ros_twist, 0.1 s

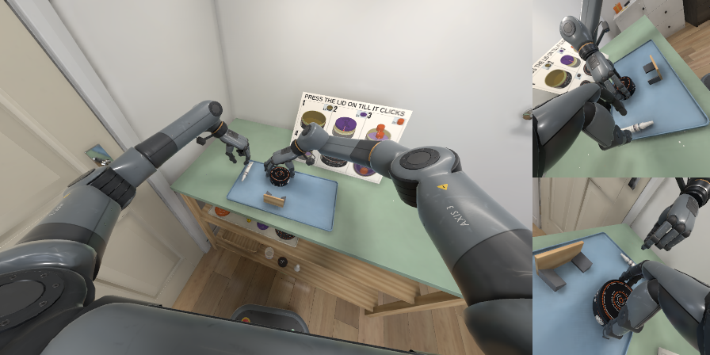R 639 23 840, 0 -1 -100, 2 100 -1, 87, tips 17 -5 123, 28 98 125, 6 99 125, -14 43 57. L 638 190 896, 0 -1 -100, -11 99 -1, 16, tips 16 -24 123, 25 -68 125, 6 -44 75, -13 -40 67. Base. Camera 127 11 1400, 65 9 -75, 14 -99 0

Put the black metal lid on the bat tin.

right_twist: {linear: {x: 0.001, y: 0.000, z: 0.022}, angular: {x: 0.00, y: 0.00, z: 0.00}}
right_gripper: {position: 0.089}
right_thumb: {thumb_x: 0.000, thumb_y: -0.010, thumb_z: -0.001}
right_index: {index_x: 0.000, index_y: 0.000, index_z: 0.000}
right_middle: {middle_x: 0.000, middle_y: 0.015, middle_z: 0.002}
right_ring: {ring_x: 0.000, ring_y: 0.000, ring_z: 0.000}
left_twist: {linear: {x: 0.000, y: 0.000, z: 0.000}, angular: {x: 0.00, y: 0.00, z: 0.00}}
left_gripper: {position: 0.016}
left_thumb: {thumb_x: 0.000, thumb_y: 0.000, thumb_z: 0.000}
left_index: {index_x: 0.000, index_y: 0.000, index_z: 0.000}
left_middle: {middle_x: 0.000, middle_y: 0.000, middle_z: 0.000}
left_ring: {ring_x: 0.000, ring_y: 0.000, ring_z: 0.000}
cmd_vel: {linear: {x: 0.000, y: 0.000}, angular: {z: 0.00}}
